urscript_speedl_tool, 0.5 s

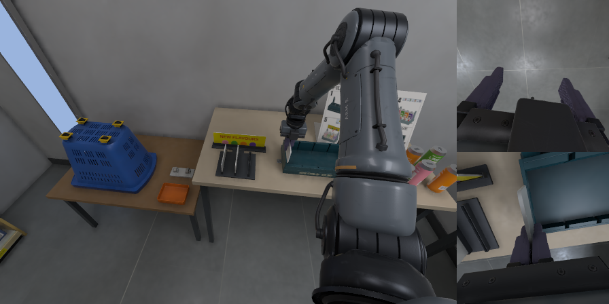R 258 598 632, 0 100 0, 99 0 -12, 8. L -451 777 -82, 0 100 0, 34 0 94, 94. Base. Head -70 45. Camera 1523, 0 71 71, 100 0 0

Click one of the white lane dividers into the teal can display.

speedl(in_tool([0.033, 0.227, -0.013, 0.00, 0.00, 0.00]), a=5) # right
rq_move(255) # right
speedl(in_tool([0.000, 0.000, 0.000, 0.00, 0.00, 0.00]), a=5) # left
rq_move(0) # left
set_base([0.000, 0.000, 0.000])
set_head([0.00, 0.00])
